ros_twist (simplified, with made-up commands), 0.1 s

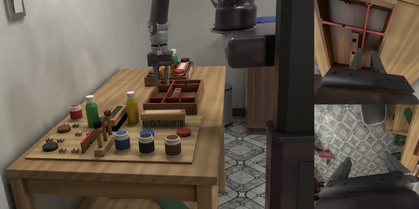R 312 -159 354, 0 0 -100, 0 100 0, 94. L 371 434 90, 0 0 -100, 10 99 0, 28. Base. Camera -994 297 480, 94 11 -33, 9 -99 -8

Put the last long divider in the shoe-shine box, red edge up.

right_twist: {linear: {x: 0.000, y: 0.004, z: 0.000}, angular: {x: 0.00, y: 0.00, z: 0.00}}
right_gripper: {position: 0.094}
left_twist: {linear: {x: -0.194, y: 0.111, z: 0.072}, angular: {x: 0.00, y: 0.00, z: 0.00}}
left_gripper: {position: 0.028}
cmd_vel: {linear: {x: 0.000, y: 0.000}, angular: {z: 0.00}}
